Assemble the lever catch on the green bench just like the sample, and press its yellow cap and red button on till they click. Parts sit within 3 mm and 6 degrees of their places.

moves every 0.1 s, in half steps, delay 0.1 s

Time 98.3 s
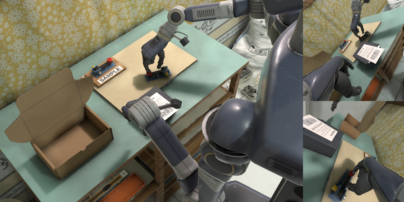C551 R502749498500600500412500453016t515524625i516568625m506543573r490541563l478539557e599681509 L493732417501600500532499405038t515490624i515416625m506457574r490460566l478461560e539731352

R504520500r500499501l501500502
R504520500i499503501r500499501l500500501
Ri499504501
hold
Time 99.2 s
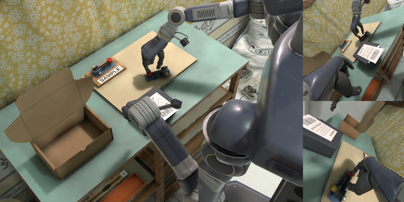C551 R502749498498600500412498453015t515524625i515566625m506543573r490540565l479539559e599681509 L493732417501600500532500405038t515490624i515416625m506457574r490460566l478461560e538732352

R506508500
R504494498
R506476496i499507501
R516456490i499503500
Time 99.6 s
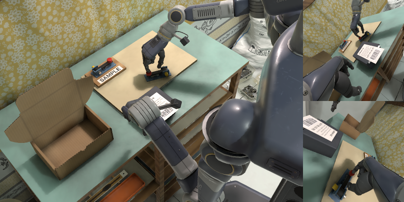C551 R502748498500600500412500453019t515524625i515573626m506543573r490540565l479539559e599681509 L493732418501600500532499405038t515490624i515416625m506457574r490460566l478461560e538732352

R536442485i500497499m500500501e538464509
R561438476i501495499l500500501e558456508
R577442470e576464500
R583448468r500500501e580472492
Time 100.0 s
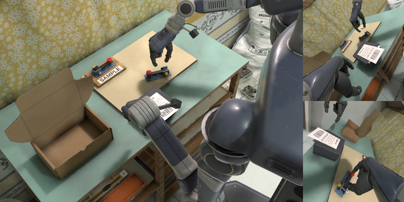C551 R512736495500600501412500453018t515524625i515571626m506543574r490540565l478539559e608673511 L493732418501600500532499405038t515490624i515416625m506457574r490460566l478461560e538732352

R577454470e574472488
R559466476e556480488
R538480483e534486491
R518490491
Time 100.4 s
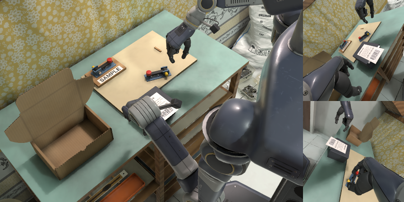C551 R527727490500600501412500453017t515524625i516570626m506543574r490540566l478539560e624667509 L493732418501600500532499405038t515490624i515416625m506457574r490460566l478461560e538732352

hold
hold
hold
hold
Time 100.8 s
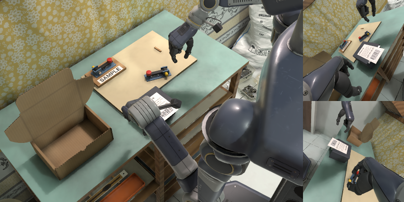C551 R528726489500600500412501453017t515524625i516570626m506543574r490540566l478539560e626666508 L493732418501600500532499405038t515490624i515416625m506457574r490460566l478461560e538732352

hold
hold
hold
hold
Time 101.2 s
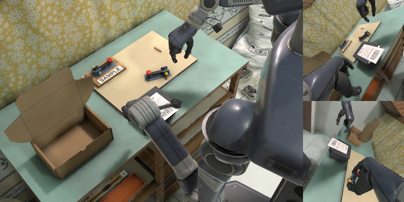C551 R528726489500600500412501453017t515524625i516570626m506543574r490540566l478539560e626666508 L493732418501600500532499405038t515490624i515416625m506457574r490460566l478461560e538732352

hold
hold
hold
hold
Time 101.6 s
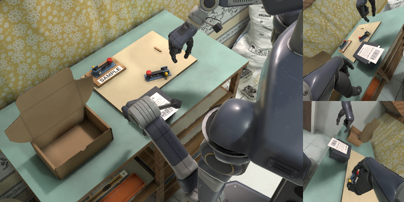C551 R528726489500600500412501453017t515524625i516570626m506543574r490540566l478539560e626666508 L493732418501600500532499405038t515490624i515416625m506457574r490460566l478461560e538732352

done
